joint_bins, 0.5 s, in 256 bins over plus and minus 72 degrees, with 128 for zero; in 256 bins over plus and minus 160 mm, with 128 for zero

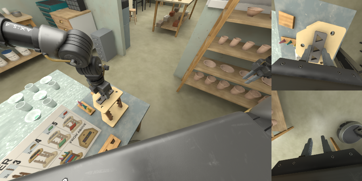R joints -36 113 -10 54 -57 44 15, 324 -819 234, 1 1 -100, -85 53 0, 30. L joints 115 10 -114 117 -62 13 -32, 437 81 237, 0 0 -100, -74 -67 -1, 36. Torso joints 805. Base. Camera 122 -19 671, 56 -15 -81, -25 -97 0

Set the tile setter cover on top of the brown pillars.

127 128 128 128 128 128 128 69 127 128 128 127 128 127 128 63 128 128 128 128
